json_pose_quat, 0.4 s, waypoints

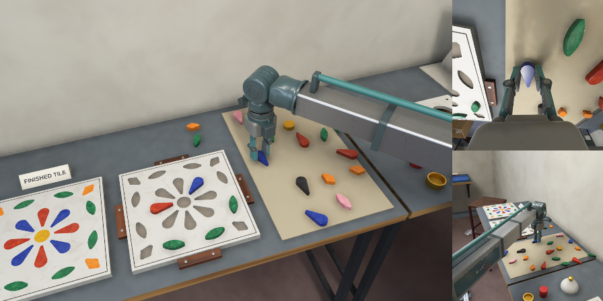R 711 373 28, 0 0 -100, 4 -100 0, 26. Base. Camera 69 776 780, 65 -30 -70, -46 -89 -4
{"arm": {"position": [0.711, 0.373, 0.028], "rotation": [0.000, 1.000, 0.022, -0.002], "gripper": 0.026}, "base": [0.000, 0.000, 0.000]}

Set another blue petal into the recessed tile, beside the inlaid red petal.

{"arm": {"position": [0.711, 0.373, 0.036], "gripper": 0.017}}
